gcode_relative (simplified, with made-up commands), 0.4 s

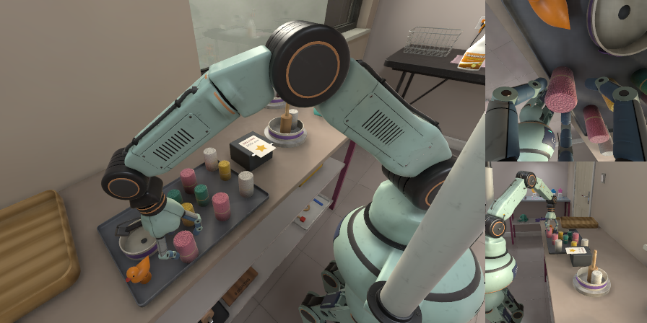R 361 417 83, -6 -14 -99, 62 -78 8, 67, tips 0 -42 147, 36 20 146, -36 20 146. Base. Camera 9 504 595, 56 -52 -64, -71 -71 -5

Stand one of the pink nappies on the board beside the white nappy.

G91 G1 X0.0 Y0.0 Z0.0 A0.0 B0.0 C0.0 S55.6
M100 (thumb) 0.0 7.4 -1.0
M100 (index) -4.1 -1.9 1.0
M100 (middle) 4.5 -2.4 1.1
